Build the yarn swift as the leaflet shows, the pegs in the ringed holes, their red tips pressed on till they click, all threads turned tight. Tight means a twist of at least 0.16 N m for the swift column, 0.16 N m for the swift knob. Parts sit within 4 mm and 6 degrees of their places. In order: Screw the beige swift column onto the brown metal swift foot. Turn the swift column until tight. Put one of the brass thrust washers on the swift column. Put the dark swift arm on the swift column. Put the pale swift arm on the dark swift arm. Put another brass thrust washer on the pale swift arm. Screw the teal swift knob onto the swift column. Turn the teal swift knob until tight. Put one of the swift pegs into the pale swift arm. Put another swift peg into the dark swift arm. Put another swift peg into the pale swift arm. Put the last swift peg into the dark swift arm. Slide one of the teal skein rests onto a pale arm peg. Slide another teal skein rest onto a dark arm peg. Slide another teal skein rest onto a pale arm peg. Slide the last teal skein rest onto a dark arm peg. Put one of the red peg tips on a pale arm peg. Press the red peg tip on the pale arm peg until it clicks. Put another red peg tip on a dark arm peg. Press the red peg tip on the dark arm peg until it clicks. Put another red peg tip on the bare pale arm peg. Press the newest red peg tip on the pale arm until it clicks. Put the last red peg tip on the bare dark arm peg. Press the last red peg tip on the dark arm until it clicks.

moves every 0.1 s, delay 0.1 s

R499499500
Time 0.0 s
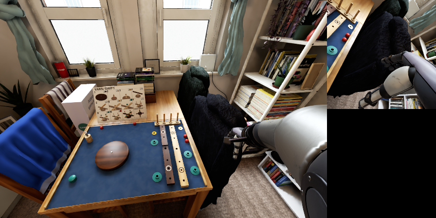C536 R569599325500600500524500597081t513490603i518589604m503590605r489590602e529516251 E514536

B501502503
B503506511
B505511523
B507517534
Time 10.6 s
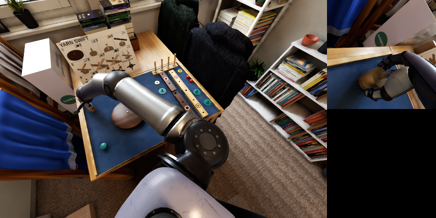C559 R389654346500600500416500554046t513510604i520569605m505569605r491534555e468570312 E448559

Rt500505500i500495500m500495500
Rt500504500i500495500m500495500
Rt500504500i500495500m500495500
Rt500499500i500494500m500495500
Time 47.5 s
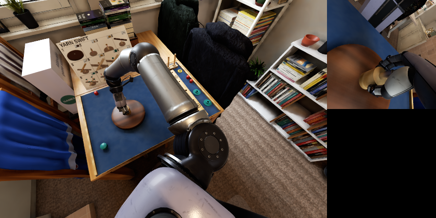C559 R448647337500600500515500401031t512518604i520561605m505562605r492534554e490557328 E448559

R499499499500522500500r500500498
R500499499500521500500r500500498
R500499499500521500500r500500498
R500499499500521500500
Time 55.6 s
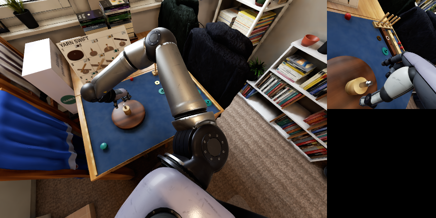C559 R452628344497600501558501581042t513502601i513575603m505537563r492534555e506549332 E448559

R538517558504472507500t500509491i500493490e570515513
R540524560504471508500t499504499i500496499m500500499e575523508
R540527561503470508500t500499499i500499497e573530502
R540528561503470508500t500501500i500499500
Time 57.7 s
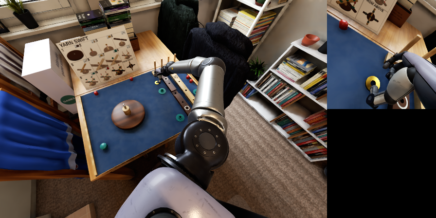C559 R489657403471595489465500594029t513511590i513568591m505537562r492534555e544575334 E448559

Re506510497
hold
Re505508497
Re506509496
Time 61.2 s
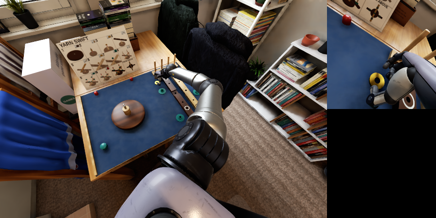C559 R488661403471595490466500594029t513511590i513568591m505537562r492534555e550593328 E448559

R500502500500511500500e500492502
R500507499500508500500
R500510500500505500500e495499502
R500509499
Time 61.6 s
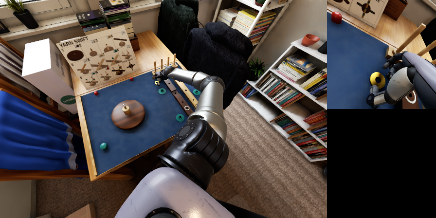C559 R489663403470595493478500598029t513511590i513568591m505537562r492534555e549592329 E448559

hold
hold
hold
Rt500503500i500496500
R499500499t500505500i500495500
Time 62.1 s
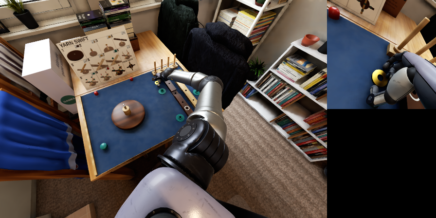C559 R489665403470595493479500598029t513511590i513568591m505537562r492534555e548592329 E448559

Ri501495500
Ri501495500
Rt501502500i501495500
Ri501495500
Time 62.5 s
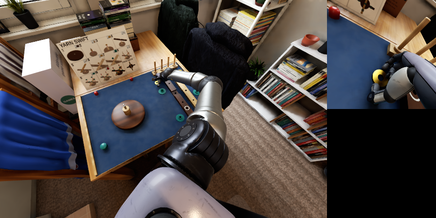C559 R488665403470595493479500598021t513516590i514561591m505537562r492534555e548592329 E448559

Rt500497500i500495500
Rt500498500i500499500
Rt500502499i500498499m500500499r500500499
Rt500503499i500500499m500500497r500500498
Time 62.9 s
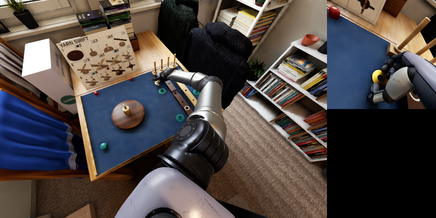C559 R488665403470595493479500598020t514514591i514557592m505537562r492534555e548592329 E448559

Ri500498499r500500497
R500499499t500502500m500500497
Rm500500498r500500498
Rr500501498
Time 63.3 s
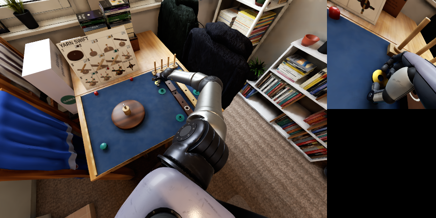C559 R488665403470595493479500598018t514517590i514558591m505537559r492534552e548592329 E448559

Rm500500499
Ri501497499
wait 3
Ri500496499m500500499r500500499
hold
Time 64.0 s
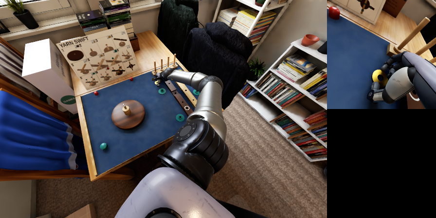C559 R489665403470595493479500598018t514517590i514558591m505537557r492535550e548592329 E448559

Rt499502499
Rm500500499
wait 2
Rm500500499
R499501499r500501499e498494502
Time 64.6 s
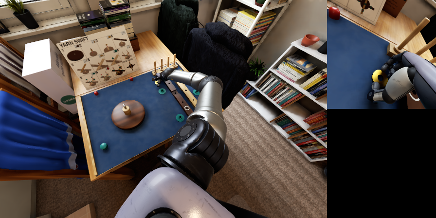C559 R488665403470595493479500598017t514517590i514558591m505537556r492535550e548592329 E448559

Rt499503499i501495498e496490505
Ri501494498m500501499r500501498
Rm500501498e496490504
Re495489504
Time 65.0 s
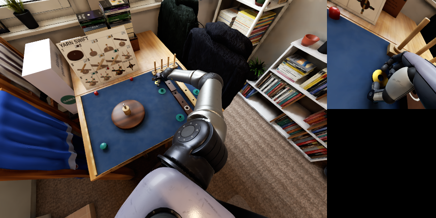C559 R488665403470595493479500598018t514518590i514558591m505538555r492536548e547589331 E448559

Ri501494498m500500498r500500499e494489505
Re495489503
hold
Re494492504
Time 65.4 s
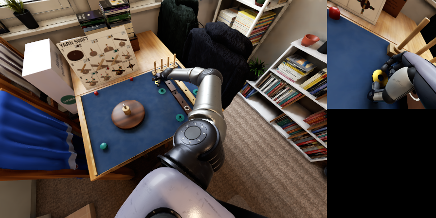C559 R488665403470595493479500598017t514518591i514558592m505538553r492536547e545585332 E448559

Re493490504
Re492488504
Re492490504
Re491490504
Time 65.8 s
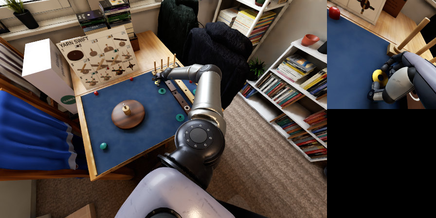C559 R488665403470595493479500598017t514518591i514558592m505538553r492536547e543581334 E448559

Re491489503
hold
hold
hold
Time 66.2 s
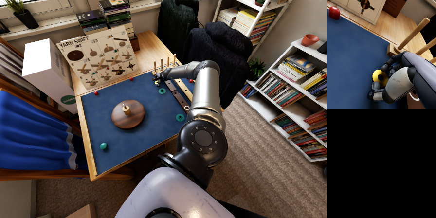C559 R489665403470595493479500598017t514518591i514558592m505538553r492536547e541578335 E448559

hold
R495491492500498500500
R489482483500496500500
R480473469500493500500t499502499
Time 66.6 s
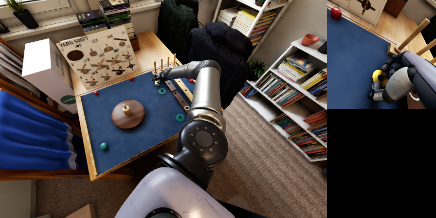C559 R487663400470595492477501597017t514518591i514558592m505538553r492536547e543577333 E448559

R473469457500491500500t499500499i500496499m500500501r500500501
R468467449500489500500i500497499m500500502r500499502
R465466446500487500500i500496499m500500503
R465466444500487501500t500502499
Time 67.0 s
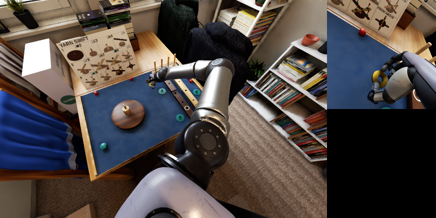C559 R477651384472595489465500594018t513517591i514557592m505537554r492535549e552574330 E448559

R465466444500487501500i501496498m500500501
R465466444500487500500t500503499m500500499r500501499
R465466444500487500500i501495498
R465466444500487500500m500500498
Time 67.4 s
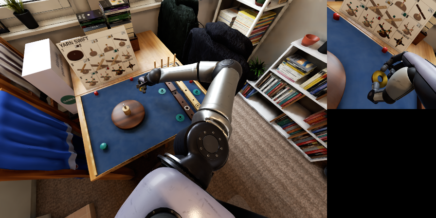C559 R463637361473595485449499586017t514518591i514558592m505537555r492536548e556573329 E448559

R465467445499487500500r500500499
R465471445499486500500
R466479447499487500500
R473497457500490500500
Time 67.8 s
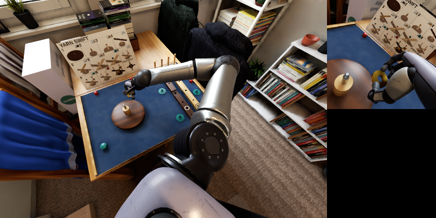C559 R452629344476595480437500578017t514518591i514558592m505537553r492536548e551570331 E448559

R481512470500493500500
R490515484
R496508493t500501499i501496499
Rt499500499i500497499m500500501r500500501
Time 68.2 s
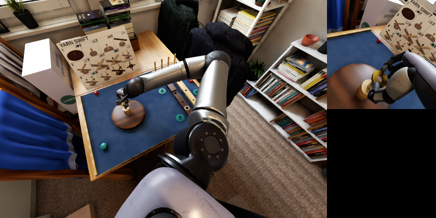C559 R447632336477595479432500574017t514518591i515558592m505537553r492536548e545569333 E448559

Rm500500502r500500502
Rm500500503r500499502
Rt500501499r500499502
R499501499503500496500
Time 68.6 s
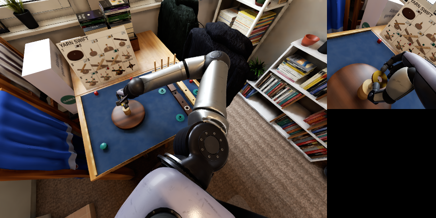C559 R447632336477595479432500574017t513517591i514557592m505537556r492535550e545569333 E448559

R499502499505500493500
R499505499505500494500
R499508499
R500511499501500499500
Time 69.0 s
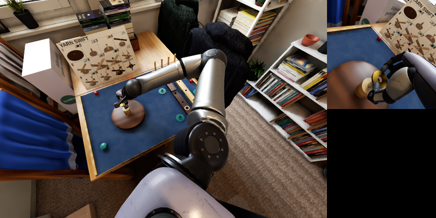C559 R447634336483597484432501573017t513517591i514557592m505537556r492535550e542568334 E448559

R500512499
R500515499
R499518499
R499519499
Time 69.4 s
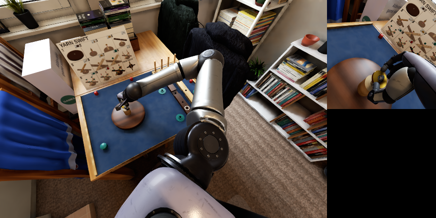C559 R447641336484597484432501573017t513517591i514557592m505537556r492535550e540569335 E448559

R500517500
R500511499
hold
Rt499502499
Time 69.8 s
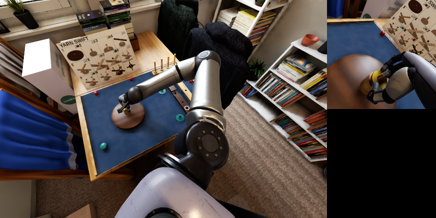C559 R447644337483597484432500574018t514517591i514557591m505538554r492535550e538570336 E448559

Rt500503499i501497499m500499501r500501499
Rt500502499
hold
R499499499t500500499i500499500r500499500
R499498499t499499500i499501500r500499501
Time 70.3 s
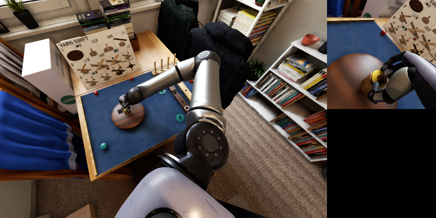C559 R447644336484597484432501574017t514518591i515557592m505537555r492536549e538570335 E448559

Rt499497500i499502500
R499495499t499496500i499504500
R500487499t500495500i500505500e507501499
R499477499t499495500i499508500m500500502r500500502
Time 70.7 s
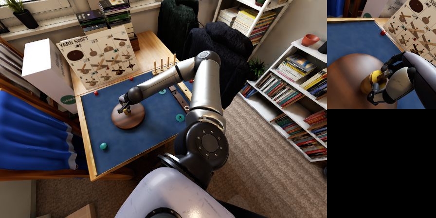C559 R447643337483597484432501573023t513514591i514561592m505537556r492535550e539570335 E448559

R500468499t500497500m500500505r500499504
R500464499m500500505
R500473499m500500504r500500503
Ri500501500r500500502
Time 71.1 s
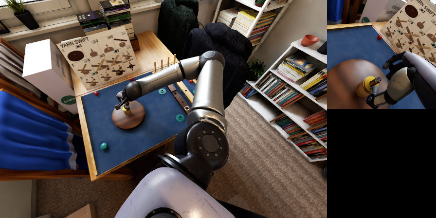C559 R447633337483597484432501574028t513511591i513567592m505537560r492534554e543569334 E448559

Rm500500502
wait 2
Rt500500501i500501502
R500499499t501497506i500506507m500500509r500499504
Rt502490512i502513513m499508527r499501521
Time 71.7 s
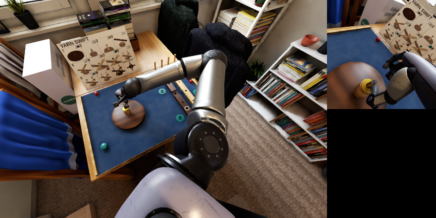C559 R447632337484597484432501573029t513511591i513568593m505537563r492534555e543568334 E448559

Rt501483512i503517511m498532540r498522542
Rt499482507i504513506m498551533r498546543
Rt499489502i503505501m499546517r499555526
Rt499495499i502503499m500523502r500534507
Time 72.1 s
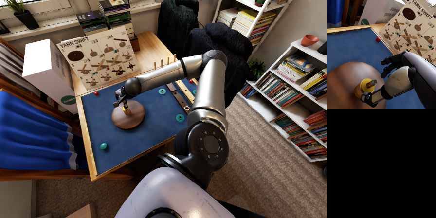C559 R447632337484597484432501573079t513492604i517587605m503580606r490571604e543568334 E448559

Rt499498499m500510499r500517498
Rr500507498
Rm500503500
hold
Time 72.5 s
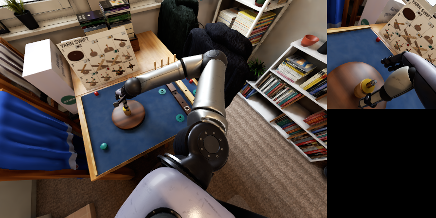C559 R447632337484597484432501573081t513490603i517587605m503589605r490589602e543568334 E448559

hold
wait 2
R510502505501507499500t500505501i500498500m500498500r500497500
R521505511501515498500t500516502i500490501m500489500r500489500
R534508517502524498500t500517501i500489500m500488500r500488500
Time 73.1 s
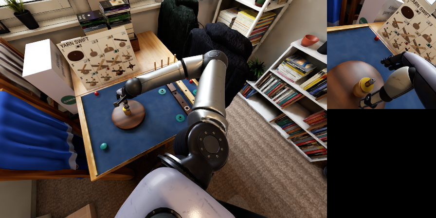C559 R450632339483598486438501579078t512494604i517583606m503586605r490586602e545569333 E448559

R543509521502530497500m500488500r500488500
R548511524502534496500t500504500i500494499m500495500r500495500
R550511526502536495500t500501500m500495500r500495500
R550512526501536495500m500496500
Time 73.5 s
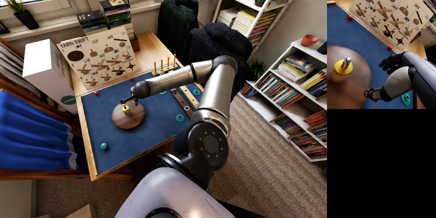C559 R467636347484598495474501597056t512506604i517573605m503575605r490575602e553572330 E448559

R550512527501537495500r500497500
R550512527501537495500
R551512527500537495500
R551512527499536495500
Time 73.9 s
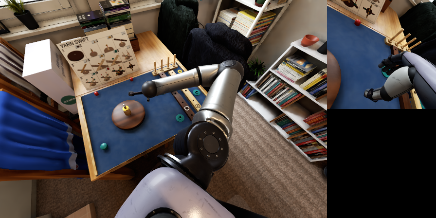C559 R488641359489599502526501597053t512506604i517572605m503572605r490572602e558574327 E448559

R550512527499536495500
R550511527498536495500
R550512527498536495500
R549513527497536496500
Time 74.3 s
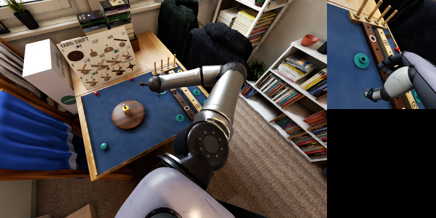C559 R507646369496600503566501575053t512506604i517572605m503572605r490572602e560575326 E448559

R547514526497534496500e495503503
R540516522498529497500
R531518517498522497500
R518513509499513498500
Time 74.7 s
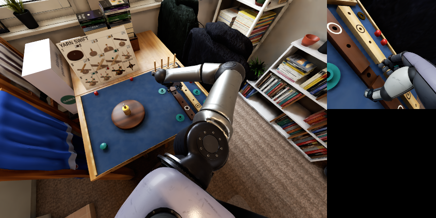C559 R520651376499600500586500551053t512506604i517572605m503572605r490572602e557574328 E448559

R507506504500506499500
hold
hold
R500499499
R500501499
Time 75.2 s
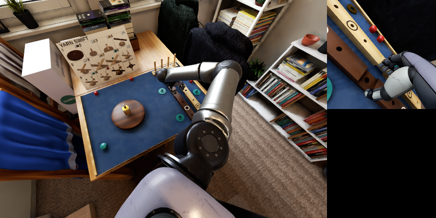C559 R522652378500600500589500546053t512506604i517572605m503572605r490572602e556574329 E448559

R500510499
R500519499
R500523499
R499520500
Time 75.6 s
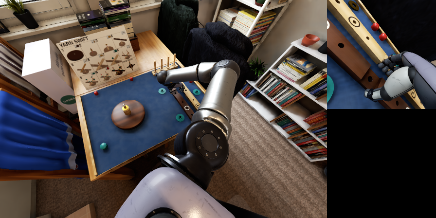C559 R522658378500600500589500546053t512506604i517572605m503572605r490572602e553574330 E448559

R500512499
R500505499
hold
hold
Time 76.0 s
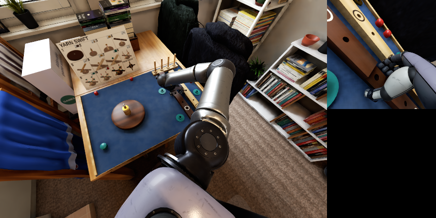C559 R522662378500600500589500546053t512506604i517572605m503572605r490572602e551574331 E448559

hold
Rt500505500i500496500m500495500r500495500
hold
Rt500505500i500496500m500495500r500495500
Rt500505500i501495500m500495500r500495500
Rt500504500i501495500m500495500r500495500
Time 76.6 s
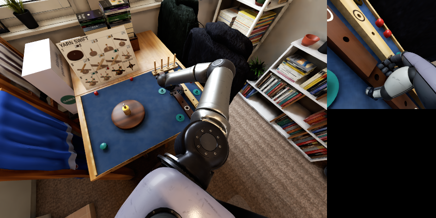C559 R522662378500600500589500546043t512512604i517567605m503566605r490567602e551574331 E448559

Rt500504500i500495500m500495500r500495500
Rt500504500i500495500m500499500r500495500
Ri500497500m500499500r500499500
Rt501515497i500492498m500496498r500498500
Rt502525494i499487497m500492498r500497499
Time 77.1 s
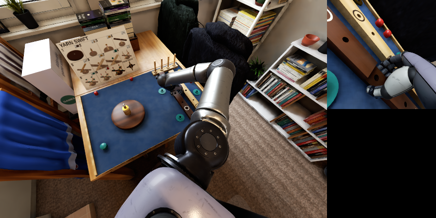C559 R522662378500600500589500546035t513515604i518563605m503563605r490563602e552574331 E448559

Rt503528491i499485496m500491497r500496499
Rt503529491i499484496m501490498r500495499
Ri500483496
hold
Rt502528491
hold
R498493499500499500500
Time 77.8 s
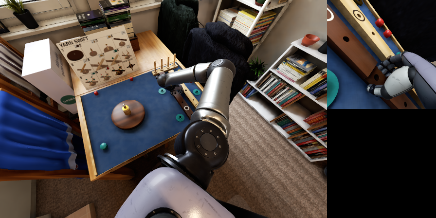C559 R522662378500600500589500546034t513516604i518562605m504563605r490563602e551574331 E448559

R497484498
R491478495500495500500
R483478490500490500500
R474480485500484500500
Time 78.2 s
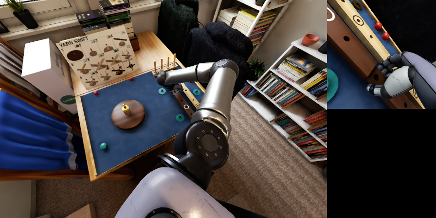C559 R519656376500600500586500551034t513516604i518562605m504563605r490563602e554574329 E448559

R468481482500481500500
R465481480500479500500
R464481480500478499500
R463481480500477500500
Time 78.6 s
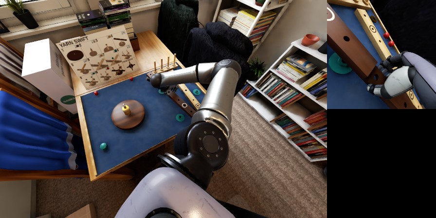C559 R507649369500600500570500571034t513516604i518562605m504563605r490563602e555573329 E448559

R463480480500477500500
R464480479500478500500
R464480479500478500500
R464481479499478500500
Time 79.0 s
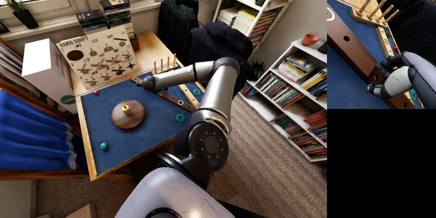C559 R494642362501600500547499588034t514516604i518562605m504563605r490563602e553572330 E448559

R463481480499478500500
R464481480500478500500t500528491m500491497
R464481479500478500500
R464480479500478500500e487495505
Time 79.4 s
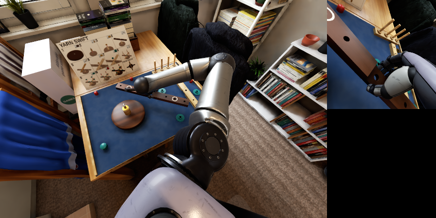C559 R481636355501600500520500598034t513516604i518562605m504562605r490563602e548569332 E448559

R464480479500478500500
R464481479500478500500
R464481480500478500500
R464480480500478500500
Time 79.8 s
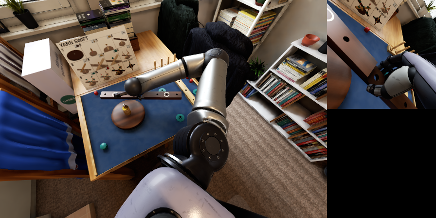C559 R468629348501600500493500600034t513516604i518562605m503562605r490563602e542566334 E448559

R464481479499478500500
R464484479500478500500
R464488480500478500500
R469499483500481500500
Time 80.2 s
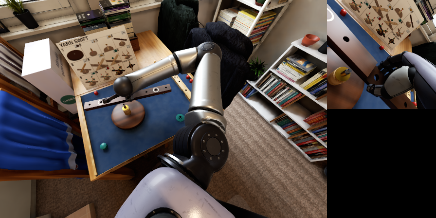C559 R455624341501600501465500594034t513516604i518562605m503562605r490563602e534562336 E448559

R477514486500485500500
R486520491500491500500
R493514495
hold
